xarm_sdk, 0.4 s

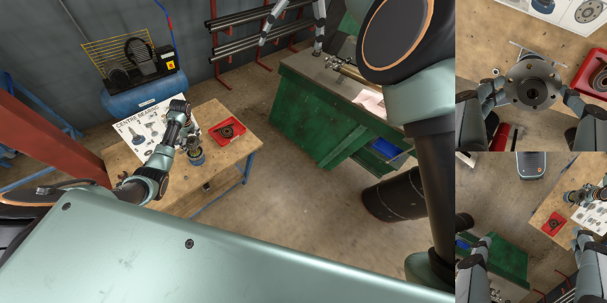R 623 -27 675, 0 0 -100, 0 100 0, 126, tips 0 -75 146, 12 74 147, -12 74 147. L 550 330 191, 0 1 -100, 94 -34 -1, 86, tips 0 55 146, 12 -48 147, -12 -48 147. Base. Camera 124 20 856, 52 13 -84, 24 -97 0
right.set_servo_cartesian([622.7, -27.3, 674.5, -179.8, -0.2, 180.0])
right.set_gripper_position(850)
right.move_thumb(0.0, -74.9, 145.6)
right.move_index(11.5, 73.6, 146.7)
right.move_middle(-11.5, 73.6, 146.7)
left.set_servo_cartesian([550.1, 329.8, 190.9, -179.6, -0.6, 70.1])
left.set_gripper_position(578)
left.move_thumb(0.0, 54.5, 145.7)
left.move_index(11.5, -48.3, 146.7)
left.move_middle(-11.5, -48.3, 146.6)
base.move(0.0, 0.0, 0.0)

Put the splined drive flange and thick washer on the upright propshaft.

right.set_servo_cartesian([622.6, -28.0, 674.4, -179.9, -0.2, 180.0])
left.set_servo_cartesian([549.8, 329.1, 181.9, -179.6, -0.7, 70.0])
left.set_gripper_position(477)
left.move_thumb(0.0, 26.1, 143.8)
left.move_index(11.5, -23.8, 144.5)
left.move_middle(-11.5, -24.7, 144.6)
base.move(-0.1, 0.0, 0.0)
